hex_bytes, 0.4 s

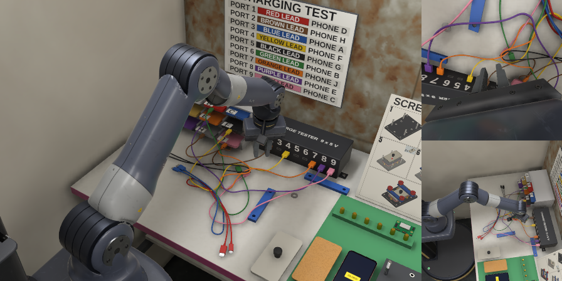R 131 892 1069, -2 99 14, -99 0 -11, 22. Base. Camera 980, -1 62 78, 100 2 0

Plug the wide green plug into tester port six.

73AA9586C7BE80363BCD6800800800
